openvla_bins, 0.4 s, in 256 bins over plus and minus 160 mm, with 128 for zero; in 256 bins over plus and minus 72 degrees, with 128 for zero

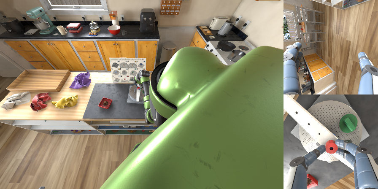R -34 -74 993, 0 57 82, 76 53 -37, 21, tips 0 -19 145, 12 19 146, -12 18 146. L -545 516 442, -82 25 52, 57 51 65, 126, tips 0 75 145, 12 -74 147, -12 -74 147. Base. Head -54 56. Camera 922, 0 -56 -83

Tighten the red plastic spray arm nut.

128 127 128 129 141 147 12 128 128 128 128 128 128 128 128 128 128 128 128 128 128 128 255 128 128 128 128 128 128 128 128 128 128 128 128 128 128
